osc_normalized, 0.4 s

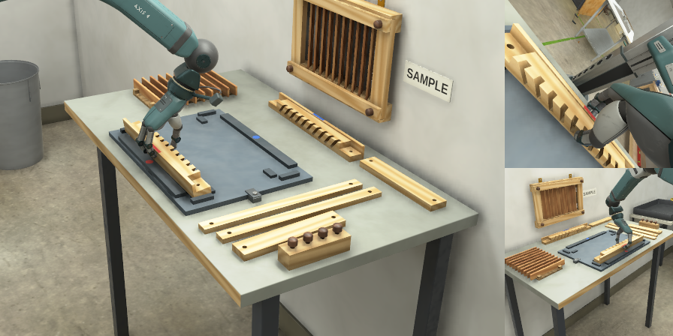R 486 -295 40, 17 17 -97, -95 28 -12, 37, tips 14 21 124, 21 72 125, 4 72 125. Base. Camera -466 -1465 763, 65 61 -46, 69 -73 1

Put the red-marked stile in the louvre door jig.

[-0.023, 0.015, -0.014, 0.000, 0.000, 0.000, 0.55, 0.007, 0.000, 0.000, -0.001, -0.006, -0.003, 0.004, -0.006, -0.006, 0.000, 0.000, 0.000]
